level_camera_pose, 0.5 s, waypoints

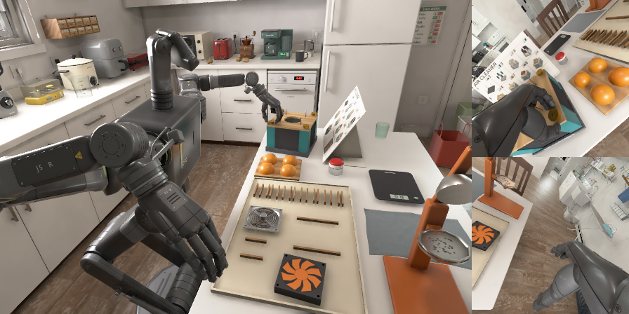R -95 384 371, 0 100 0, 85 0 -53, 96, tips 15 -12 123, 21 106 124, 4 106 125, -13 107 122, -28 104 102. L 147 534 1359, 0 100 -1, -91 0 42, 35, tips 15 -21 124, 24 -71 125, 6 -72 125, -10 -40 66, -22 -39 59. Base. Camera 1452, -3 47 88, 100 6 0
R476596343500600500585500447096t500500500i500500500m500500500r500500500l500500500 L537633590500600499409500542035t500500500i500500500m500500500r500500500l500500500 B500500500

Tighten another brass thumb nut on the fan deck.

L536634589500600500410500544019t500493500i499504500m500506500r500499500
